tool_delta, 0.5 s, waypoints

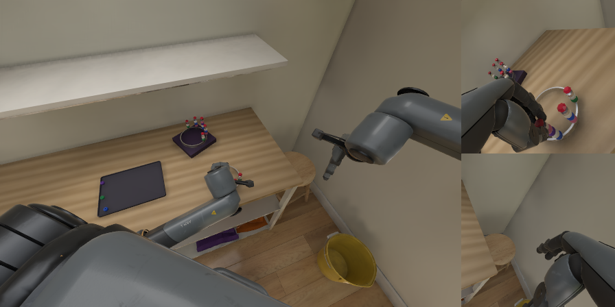R 305 427 309, 0 100 0, 61 0 79, 96, tips 17 -13 122, 29 106 123, 6 107 125, -18 107 121. L -25 620 355, 0 100 1, 11 1 -99, 6, tips 17 -34 123, 25 -58 125, 6 -55 124, -13 -40 64. Camera 1500, 0 78 63, 100 0 0

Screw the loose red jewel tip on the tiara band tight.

R501500500500500500500 L498499502500500620494t501490497i499507498m500503498r500500494
